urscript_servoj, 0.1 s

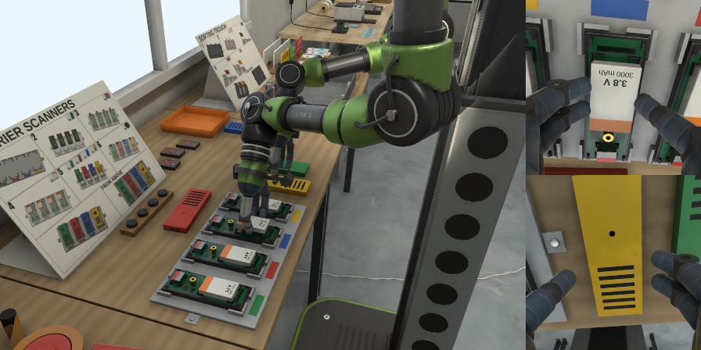R joints -23 -18 95 41 -65 99, 305 -55 53, 0 1 -100, 0 -100 -1, 66, tips 0 -42 146, 12 41 147, -12 41 147. L joints -30 -17 94 -35 -98 -59, 300 168 50, 0 0 -100, 0 100 0, 36, tips 0 27 145, 12 -26 147, -12 -27 146. Torso joints 816. Base. Camera 39 881 623, 27 -81 -52, -95 -32 0
servoj([-0.3991, -0.3196, 1.6617, 0.7148, -1.1375, 1.7272]) # right
rq_move(122) # right
set_thumb([0.000, -0.042, 0.146]) # right
set_index([0.012, 0.041, 0.147]) # right
set_middle([-0.012, 0.041, 0.147]) # right
servoj([-0.5172, -0.2953, 1.6355, -0.6031, -1.7056, -1.0232]) # left
rq_move(182) # left
set_thumb([0.000, 0.027, 0.145]) # left
set_index([0.012, -0.026, 0.147]) # left
set_middle([-0.012, -0.027, 0.146]) # left
set_torso([0.816])
set_base([0.000, 0.000, 0.0000])

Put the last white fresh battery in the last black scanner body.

servoj([-0.3979, -0.3137, 1.6437, 0.7186, -1.1293, 1.7178]) # right
rq_move(121) # right
servoj([-0.5146, -0.2933, 1.6333, -0.5993, -1.7049, -1.0268]) # left
rq_move(212) # left
set_thumb([0.000, 0.021, 0.144]) # left
set_index([0.012, -0.021, 0.146]) # left
set_middle([-0.012, -0.023, 0.145]) # left
